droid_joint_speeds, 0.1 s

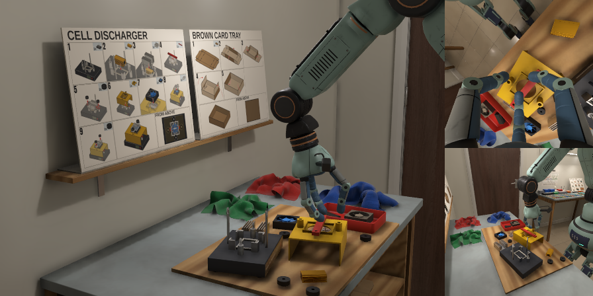R joints 5 24 104 -7 62 -15, 390 -61 119, -32 -9 -94, 92 23 -33, 39, tips 0 -28 147, 24 14 146, -24 14 146. Torso joints 262. Base. Camera -24 1043 495, 52 -83 -20, -85 -53 -1

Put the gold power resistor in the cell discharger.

[-0.58, 0.00, 0.30, -0.12, -0.29, 0.09, 0.72, 0.000, 0.000, 0.000, 0.000, 0.000, 0.000, 0.000, 0.000, 0.000, 0.000, 0.000, 0.000, 0.00]
